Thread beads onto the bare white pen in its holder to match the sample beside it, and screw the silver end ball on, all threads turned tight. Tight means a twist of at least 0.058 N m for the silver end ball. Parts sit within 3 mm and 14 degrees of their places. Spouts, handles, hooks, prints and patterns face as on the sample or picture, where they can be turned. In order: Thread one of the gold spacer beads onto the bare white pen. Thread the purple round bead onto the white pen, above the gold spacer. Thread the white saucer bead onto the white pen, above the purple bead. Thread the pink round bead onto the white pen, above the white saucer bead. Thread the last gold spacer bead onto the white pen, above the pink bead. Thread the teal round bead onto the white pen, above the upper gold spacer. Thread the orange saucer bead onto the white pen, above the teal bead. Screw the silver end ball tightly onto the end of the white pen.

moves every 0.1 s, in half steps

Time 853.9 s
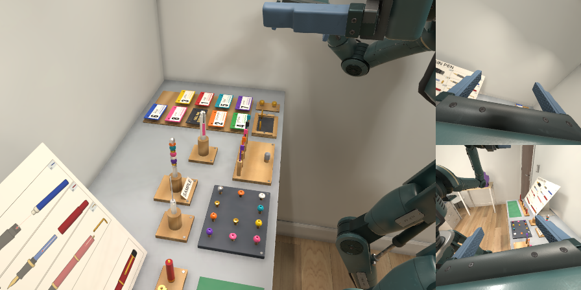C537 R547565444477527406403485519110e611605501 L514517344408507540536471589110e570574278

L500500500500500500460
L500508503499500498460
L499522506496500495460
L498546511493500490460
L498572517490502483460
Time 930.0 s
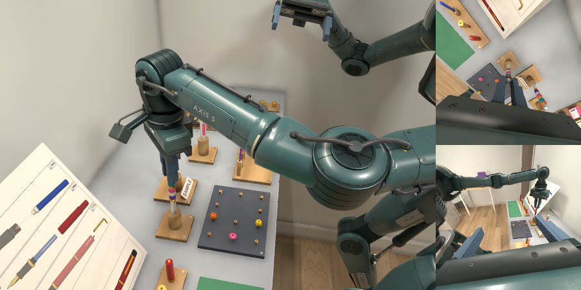C537 R547565444477527406403485519110e611605501 L476610372499600501461499592012e537567328

L500500500500614500500
L500500500500612500500e501488494
L500500500501588502500
L500500500500544500500
L500500500500512500500
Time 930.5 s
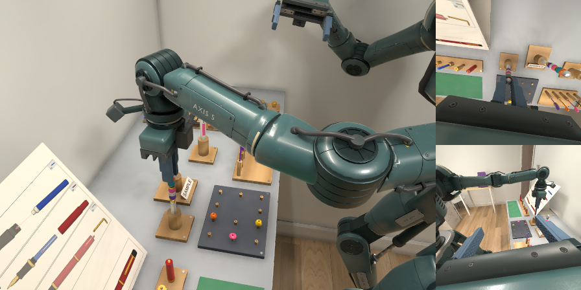C537 R547565444477527406403485519110e611605501 L476610372499600501531499595012e537566328

hold
hold
L500500500500500500510
L500500500500500500509
hold
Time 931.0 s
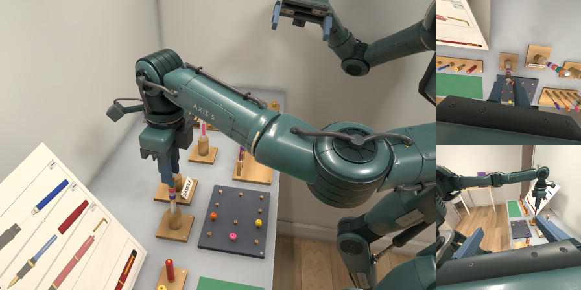C537 R547565444477527406403485519110e611605501 L476610372499600501531499595021e537566328

hold
L500500500500476500500
L500500500500432500500
L500500500500400500500
L500502500500390500500
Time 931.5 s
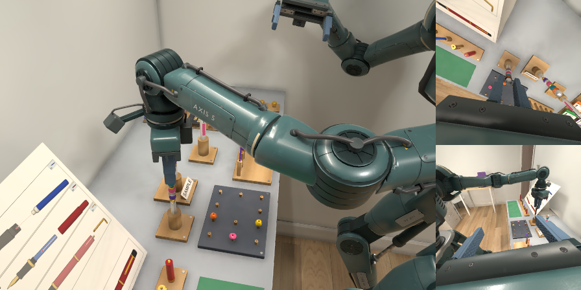C537 R547565444477527406403485519110e611605501 L476610372499600501480499598021e537566328

L500502500500388500500
L500500500502386499500
L500498500502386499500e500500500
L500500500499388498500
L500500500499388498500
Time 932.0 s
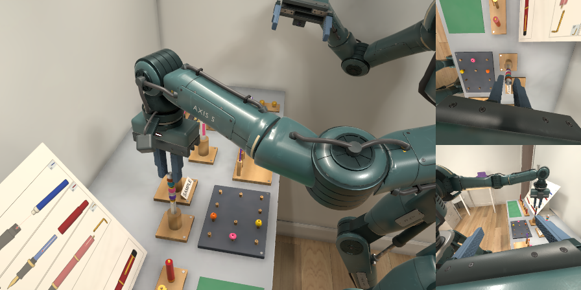C537 R547565444477527406403485519110e611605501 L476610372500600501406499533021e537568329

L501500502500388500500
L500500500500386500500
L500500500500386500500
L500500500500388500500e500504503
L500500500500388500500
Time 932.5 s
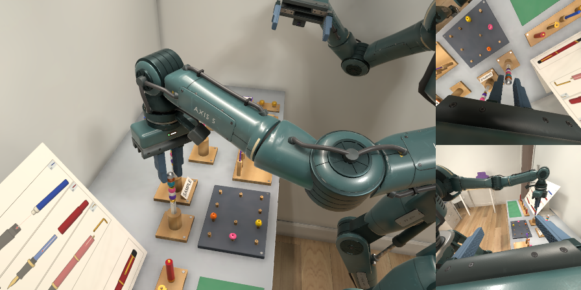C537 R547565444477527406403485519110e611605501 L476610372499600501423500437021e537570330

L500500500502388499500
L500502500502388499500
L500500500499386498500e501504504
L500500500499388498500
L500498500500388500500
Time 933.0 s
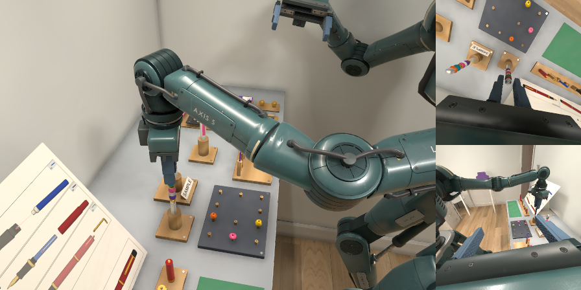C537 R547565444477527406403485519110e611606501 L476610372500600501514501401021e537572331

L500500500500386500500
L500500500500386500500
L500500500500388500500e502508503
L500500500500388500500
L500500500500388500500
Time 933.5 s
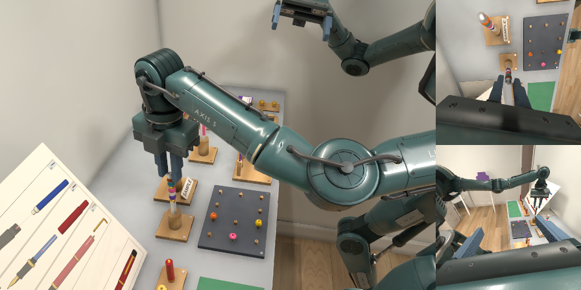C537 R547565444477527406403485519110e611605501 L476610372500600501592501461021e538574332

L500502500502386499500
L498500501500388500500e502506503
L500500500500388500500
L500498500500388500500
L500500500500410500500
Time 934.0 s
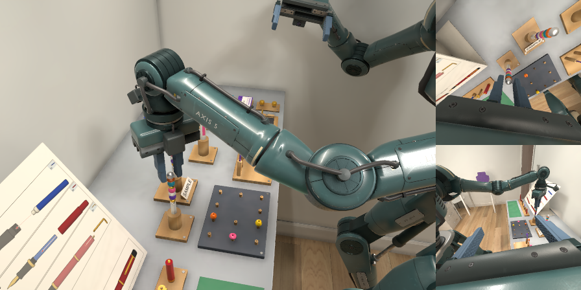C537 R547565444477527406403485519110e611605501 L476610372499600501582500557021e538577334

L500500500500454500500
hold
hold
L500500500500500500479
hold
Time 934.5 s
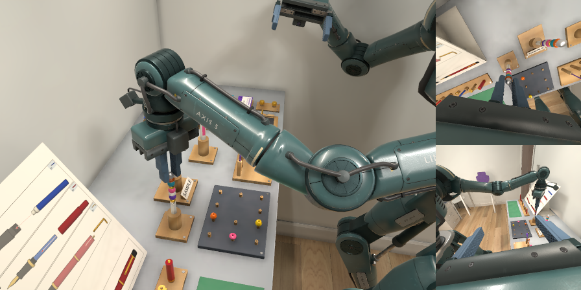C537 R547565444477527406403485519110e611605501 L476610372499600501575500566013e539578335

hold
hold
L500500500500526500500
L500500500500570500500
L500500500500600500500
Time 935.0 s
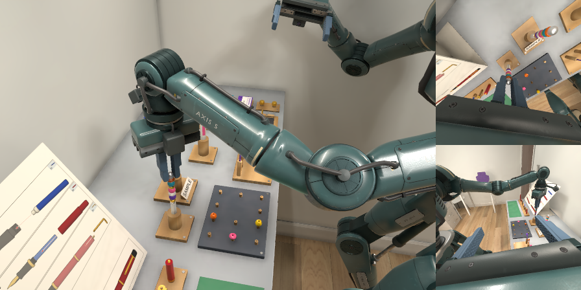C537 R547565444477527406403485519110e611605501 L476610372499600501592500538012e538577334

L500500500500610500500e497484490
L500500500500612500500
L500500500500612500500
L500500500500612500500
L500500500500614500500
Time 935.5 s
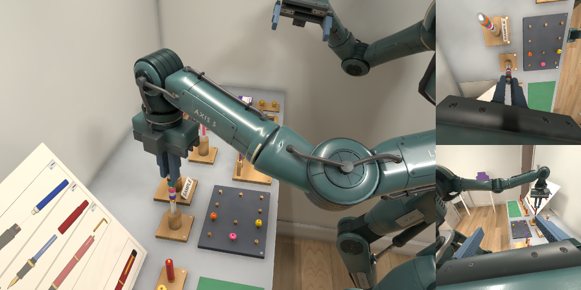C537 R547565444477527406403485519110e611605501 L476610372500600501581501442012e538574332

L500500500500612500500
L500500500500612500500
L500500500500612500500e500486490
L500502500501614502500
L500502500501614502500
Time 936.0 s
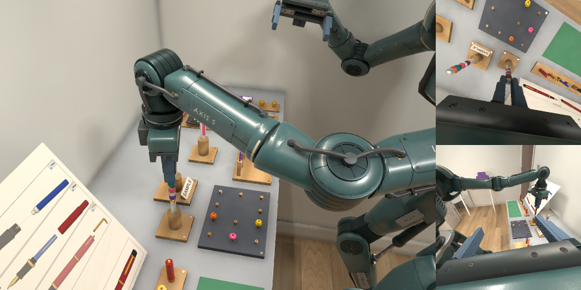C537 R547565444477527406403485519110e611605501 L476610372500600501492501400012e537571331

L500502500500614500500
L500502500500612500500
L500502500500612500500
L500502500500612500500
L500502500500614500500
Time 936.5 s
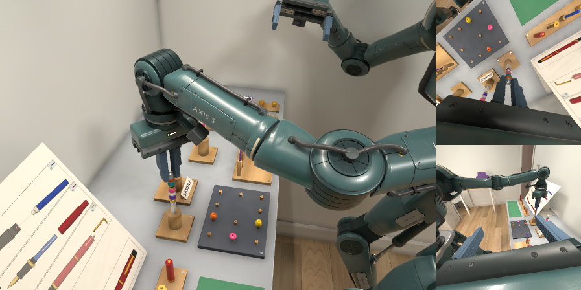C537 R547565444477527406403485519110e611605501 L476610372500600501411500455012e537570330

L500502500500614500500e501488492
L500502500500612500500
L499502498500612500500
L500502500501614502500
L500502500501612502500
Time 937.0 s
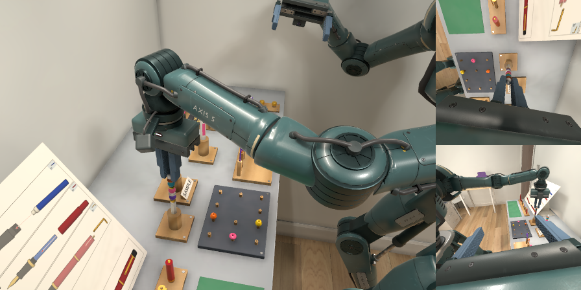C537 R547565444477527406403485519110e611605501 L476610372499600501415499553012e537568329

L500502500500612500500
L498502501500612500500
L498502501501614502500
L500502500501614502500e500490493
L500502500501612502500
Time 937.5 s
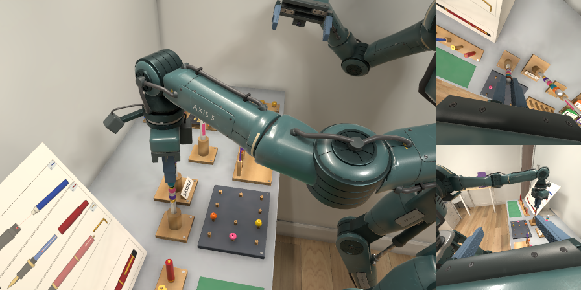C537 R547565444477527406403485519110e611605501 L476610372499600501502499600012e537566328

L500502500500588500500
L500502500500544500500
L500502500500512500500
hold
hold
L500502500500500500510
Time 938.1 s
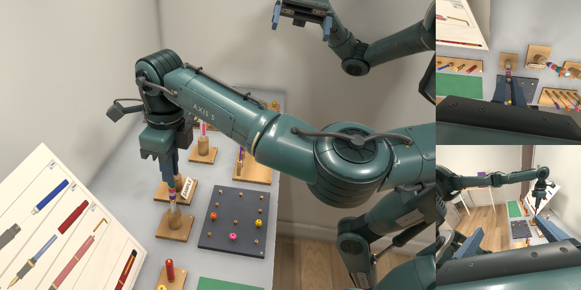C537 R547565444477527406403485519110e611605501 L476610372499600501531499595012e537566328

L500502500500500500509
hold
hold
L499498498500476500500
L499498498500432500500
